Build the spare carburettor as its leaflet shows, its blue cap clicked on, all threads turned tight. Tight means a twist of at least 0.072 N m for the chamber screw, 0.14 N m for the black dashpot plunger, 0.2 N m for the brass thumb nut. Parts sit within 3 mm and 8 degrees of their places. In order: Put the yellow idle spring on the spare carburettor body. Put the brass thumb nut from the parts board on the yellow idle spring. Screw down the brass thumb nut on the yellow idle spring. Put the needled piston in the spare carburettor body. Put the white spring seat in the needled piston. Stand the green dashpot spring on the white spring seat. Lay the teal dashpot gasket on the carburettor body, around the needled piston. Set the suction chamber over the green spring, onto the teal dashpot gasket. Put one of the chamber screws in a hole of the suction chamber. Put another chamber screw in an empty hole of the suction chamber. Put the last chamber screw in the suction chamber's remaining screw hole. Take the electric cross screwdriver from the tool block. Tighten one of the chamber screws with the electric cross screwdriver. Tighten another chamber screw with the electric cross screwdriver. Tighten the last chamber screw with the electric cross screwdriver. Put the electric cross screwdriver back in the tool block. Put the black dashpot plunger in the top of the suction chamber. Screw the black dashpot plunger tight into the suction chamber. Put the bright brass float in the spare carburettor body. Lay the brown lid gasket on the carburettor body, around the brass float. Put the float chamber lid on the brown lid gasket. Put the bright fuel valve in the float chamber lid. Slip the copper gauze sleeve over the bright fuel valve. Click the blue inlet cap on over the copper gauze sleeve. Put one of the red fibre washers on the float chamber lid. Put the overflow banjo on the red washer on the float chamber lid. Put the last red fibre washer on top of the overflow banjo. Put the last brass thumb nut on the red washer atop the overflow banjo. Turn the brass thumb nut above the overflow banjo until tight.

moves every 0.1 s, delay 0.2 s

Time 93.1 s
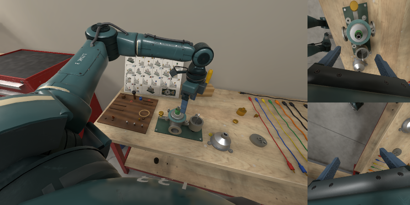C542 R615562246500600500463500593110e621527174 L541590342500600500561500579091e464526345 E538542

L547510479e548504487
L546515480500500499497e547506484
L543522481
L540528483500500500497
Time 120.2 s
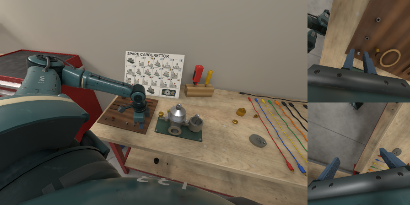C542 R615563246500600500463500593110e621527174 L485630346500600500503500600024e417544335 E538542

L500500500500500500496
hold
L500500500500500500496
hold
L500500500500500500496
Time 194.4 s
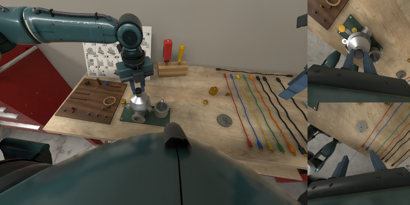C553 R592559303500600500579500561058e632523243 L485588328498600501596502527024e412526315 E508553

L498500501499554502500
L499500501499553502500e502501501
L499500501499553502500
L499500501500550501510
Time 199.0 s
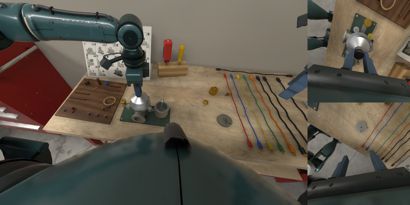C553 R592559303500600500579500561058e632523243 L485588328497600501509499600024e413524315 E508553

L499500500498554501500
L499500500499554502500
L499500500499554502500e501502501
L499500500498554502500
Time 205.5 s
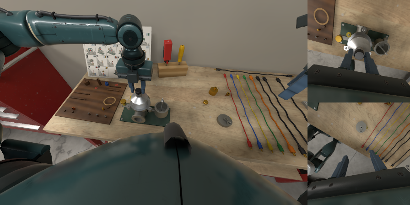C553 R592559303500600500579500561058e633523243 L485588328497600501600503496031e412528315 E508553

hold
L500500500500500500487
hold
hold
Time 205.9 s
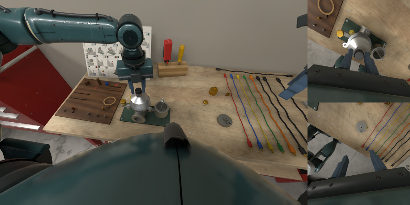C553 R592559303500600500579500561058e632523243 L485588328497600501599503514031e413526315 E508553

hold
L499500500500504500500
L499500500500522501492
L499500499499542501500
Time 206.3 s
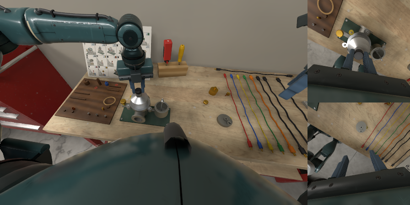C553 R592559303500600500579500561058e632523243 L485588328497600501599503513024e413526315 E508553

L499500499498552501500e499501500
L498500499498550501500
L498500500500532501500
L498500500500513501500
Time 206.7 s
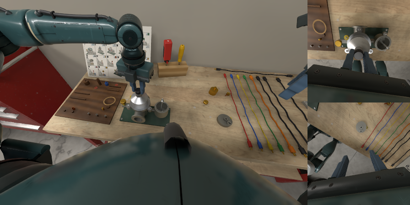C553 R592559303500600500579500561058e632523243 L485588328498600501590503456025e412527315 E508553

hold
hold
L498500500500523501500
L498500500499541501500
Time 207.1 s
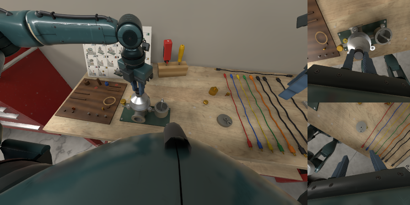C553 R592559303500600500579500561058e632523243 L485588328497600501580503440024e412528315 E508553

L498500501500531501500
L498500501500512501500
hold
hold
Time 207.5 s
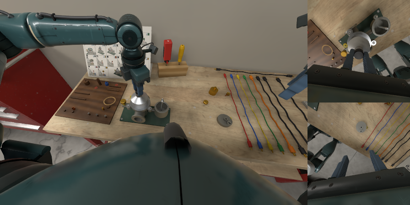C553 R592559303500600500579500561058e632523243 L485588328497600501552502415025e412529315 E508553

L499500501500501501510
L499500501500501501507
hold
hold
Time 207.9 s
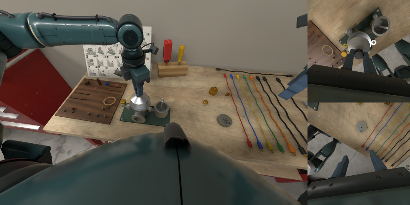C553 R592559303500600500579500561058e632523243 L485588328497600501551502414029e412529316 E508553

L500500500501489500500e499495499
L500500500501468499500
L500500500501453499500
L500500500501449500500
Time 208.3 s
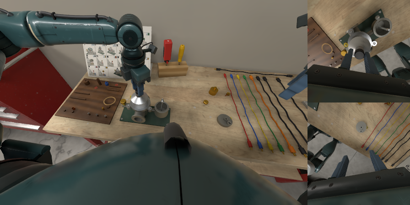C553 R592559303500600500579500561058e632523243 L485588328497600501562503421031e412528315 E508553

L500500500501448500500e501495500
L500500500501448499500
L500500500501460499500
L500500500500480500500
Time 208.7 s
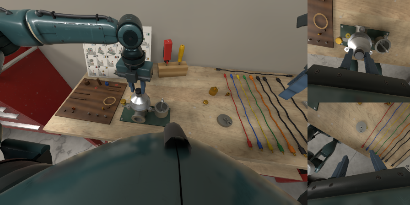C553 R592559303500600500579500561058e632523243 L485588328497600501599503486031e413527315 E508553

hold
hold
L500500500500501500487
hold
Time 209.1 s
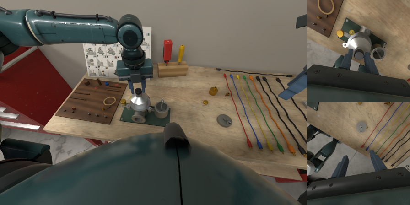C553 R592560303500600500579500561058e632523243 L485588328497600501599503514031e412527315 E508553

hold
hold
L499500500500512500500
L499500500500533501492e501499500
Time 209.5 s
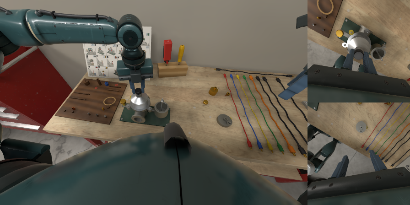C553 R592560303500600500579500561058e632523243 L485588328497600501599503513024e412527315 E508553

L499500499499548501500
L498500498499553502500
L498500499499542501500
L498500500499522501500
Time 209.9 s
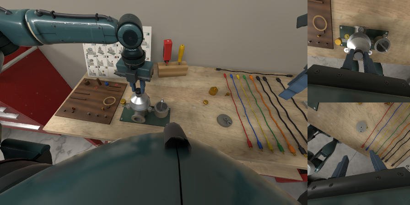C553 R592559303500600500579500561058e632523243 L485588328497600501593503464025e412527315 E508553

hold
hold
L498500500500522501500e501498500
L498500500500541501500
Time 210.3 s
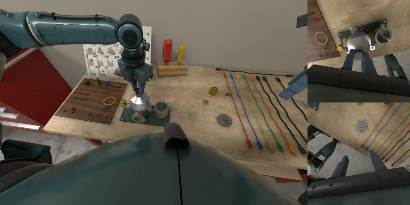C553 R592559303500600500579500561058e632523243 L485588328498600501580502440024e412528315 E508553

L498500500500531501500
L498501500500512501500
hold
hold
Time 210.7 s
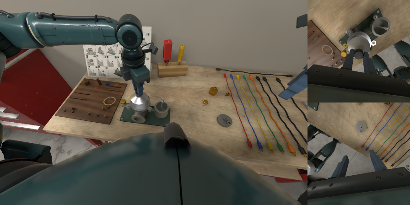C553 R592559303500600500579500561058e632523243 L485588328498600501552502415024e412529315 E508553

L498501501500501501510
L498501501500501501508
hold
L500500500
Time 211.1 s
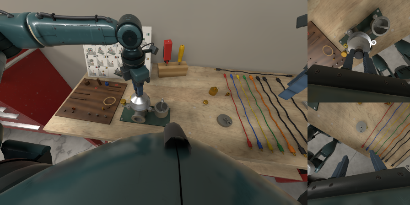C553 R592559303500600500579500561058e632523243 L485588328497600501551502414029e412529315 E508553

hold
hold
hold
R499506507500500500471 L500490500
R499514516 L499480499
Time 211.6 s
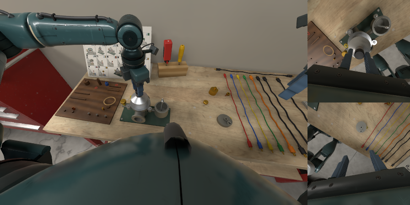C553 R592559303500600500579500561058e632523243 L485588328497600501550503414032e412529315 E508553

R499522526 L492474499500495500500e493486494
R498527534 L481474499500488500500e485485489
R497531538 L469477499500477500500
R497532539 L459480499501468500500
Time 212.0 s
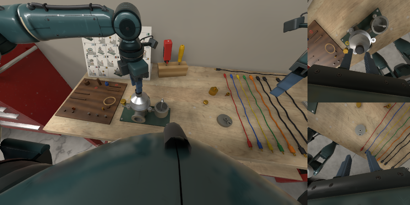C553 R592565310500600500579500561036e631523247 L484581328497600501553503415032e411525314 E508553

R498532539 L453481499501465499500
R498532539 L452481498501465499500
R497532539 L452481498500465500500e467498468
R498532539 L452481498500464500500
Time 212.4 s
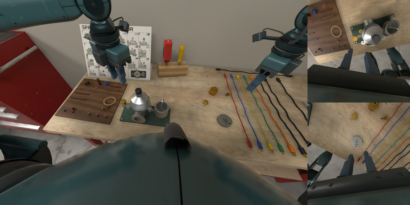C553 R591579327500600499579500561029e627524261 L467572328497600501584503445032e397523304 E508553

R498532539 L452481499501465500500
R497532539e477511531 L454482499501467500500
R497532539 L463485499500473500500
R498531540 L474489499500481500500
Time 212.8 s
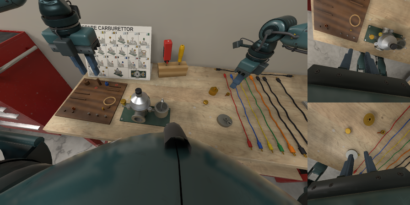C553 R590593343500600499579500561029e619529275 L446563327497600501600503496032e383523290 E508553

R498532539 L487495500500490501500
R498531535
R498527523 L500500500
R499521511
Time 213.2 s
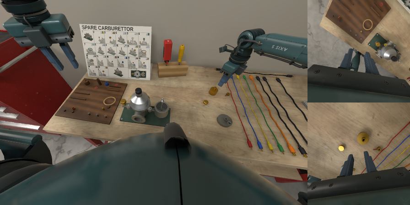C553 R589607360500600499579501561029e606537289 L434558327497600501596502526032e378525283 E508553

R500511503
R500504501
hold
hold
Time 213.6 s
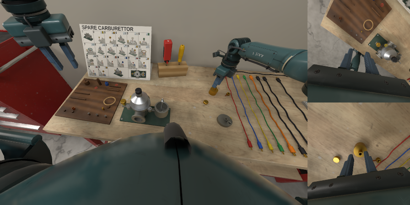C553 R588616366500600499579500561029e598543294 L434558327496600501596503526032e378525283 E508553

R502505499
R504510499
R504513499
R501512500
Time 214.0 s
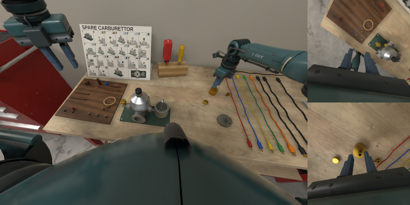C553 R589617366500600500579500561029e598543294 L434558327496600501596503526032e378525283 E508553

R500507501
hold
hold
R500500499500500500495
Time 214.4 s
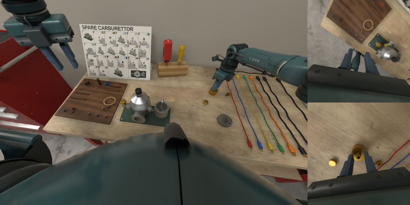C553 R590621366500600500579500561029e598546294 L434558327496600501596503526032e378525283 E508553

hold
hold
R500500500500500500495
hold
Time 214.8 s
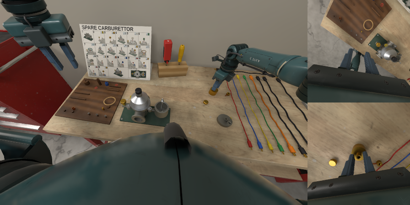C553 R590621366500600500579500561024e598546294 L434558327496600501596503526032e378525283 E508553

R500500500500500500495
hold
R500500500500500500496
hold
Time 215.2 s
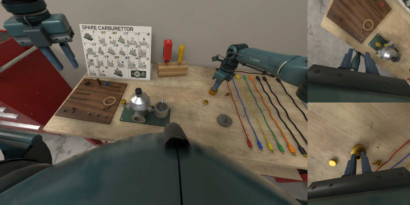C553 R590621366500600500579500561014e598546294 L434558327496600501596503526032e378525283 E508553

R500500500500500500496
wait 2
R499490500
R496479498
R483472491
R469472483
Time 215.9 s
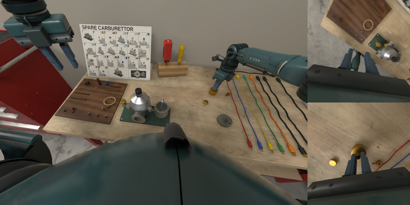C553 R589620366500600500579500561013e598545294 L434558327496600501596503526032e378525283 E508553

R461474479
R457477477
R456479477e501482498
R456479477e497483501
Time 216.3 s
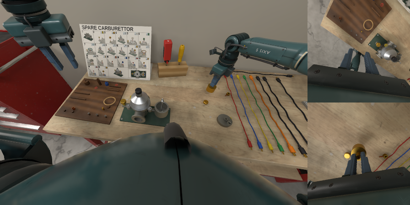C553 R578608360500600501579499561013e603537291 L434558327496600501596503526032e378525283 E508553

R456478477e494485503
R456478477e491484504
R456478477
R456478477
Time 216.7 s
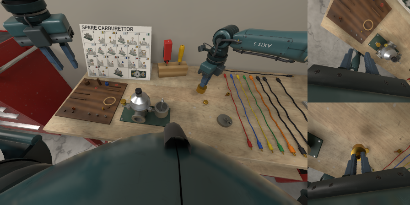C553 R559599350500600500579499561013e603530291 L434558327496600501596503526032e378525283 E508553

R456478478
R457479478
R457479477
R456480477
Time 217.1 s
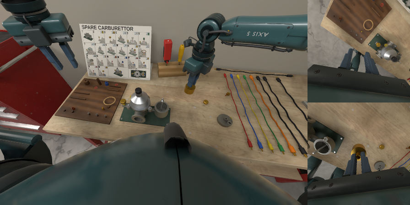C553 R539589340500600500579500561013e597523293 L434558327496600501596503526032e378525283 E508553

R455485477
R457493478499500499500
R469504484
R483512491
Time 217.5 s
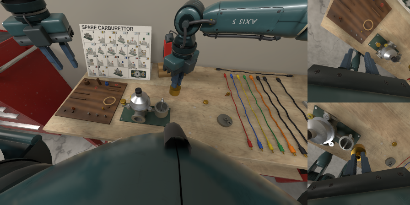C553 R520580330500600500579500561013e587517297 L434558327496600501596503526032e378525283 E508553

R494510497500500501500
hold
R500500500
R500500500
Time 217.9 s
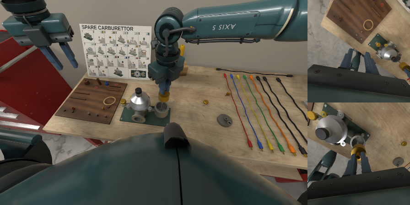C553 R510583325501600499579500561013e580518300 L434558327496600501596503526032e378525283 E508553

R500501500
R498503501
R497505501501500500500
R498507501
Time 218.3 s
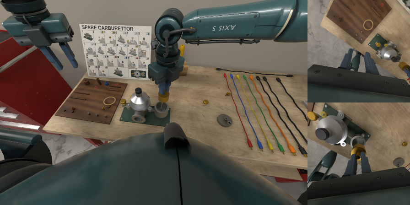C553 R510584325500600500579500561013e580518300 L434558327496600501596503526032e378525283 E508553

R499510500
R500516500
R500523500500500501500
R500525500
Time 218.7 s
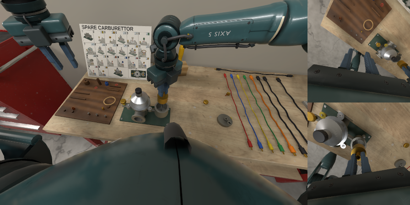C553 R510588326500600500579499561013e579520300 L434558327496600501596503526032e378525283 E508553

R500523500
R499519500e497505502
R499516500e496504502
R500519500
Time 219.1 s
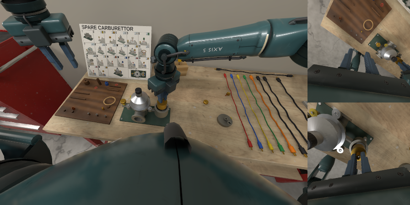C553 R510598326500600500579500561012e579525302 L434558327496600501596503526032e378525283 E508553

R500524500
R500521500
R500514500
R500506500
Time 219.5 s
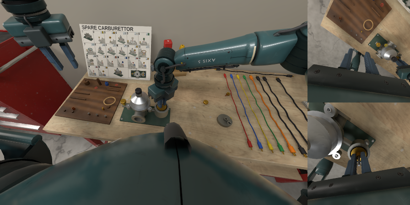C553 R509607326500600500579500561012e578529303 L434558327496600501596503526032e378525283 E508553

R500502500
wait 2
R500500500500500500510
R500500500500500500509
hold
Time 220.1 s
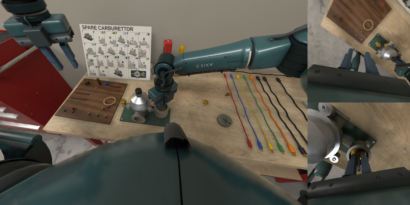C553 R509610326500600500579500561012e577531303 L434558327496600501596503526032e378525283 E508553

hold
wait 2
R500490500 L500510504499500500540
R500478500 L501522509499500499540
R500467500 L502536514498500499540
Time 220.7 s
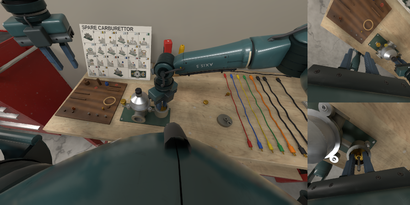C553 R509610326500600500579500561021e577531303 L434558327496600501596503526032e378525283 E508553

R502461500 L503545517497500500535e504507509
R512462497 L503550519497500500500e506508512
R523466494 L503550520498500499500e507510513
R535473491 L503550519498500499500e508511514
